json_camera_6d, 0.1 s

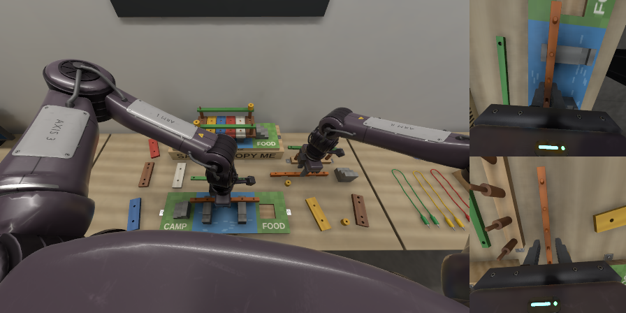R 296 61 690, 0 56 83, 2 83 -56, 31. L -38 163 595, 0 57 83, 1 83 -56, 13. Base. Head 8 56. Camera 659, 0 -56 -83
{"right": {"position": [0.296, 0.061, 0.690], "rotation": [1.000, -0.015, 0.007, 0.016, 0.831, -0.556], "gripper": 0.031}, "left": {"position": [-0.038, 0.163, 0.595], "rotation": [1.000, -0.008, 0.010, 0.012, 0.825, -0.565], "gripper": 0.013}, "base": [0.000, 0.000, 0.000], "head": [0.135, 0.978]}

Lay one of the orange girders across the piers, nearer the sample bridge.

{"right": {"position": [0.296, 0.061, 0.690], "rotation": [1.000, -0.014, 0.008, 0.016, 0.831, -0.556], "gripper": 0.031}, "left": {"position": [-0.038, 0.166, 0.599], "rotation": [1.000, -0.008, 0.009, 0.012, 0.825, -0.565], "gripper": 0.000}, "base": [0.000, 0.000, 0.000], "head": [0.134, 0.978]}
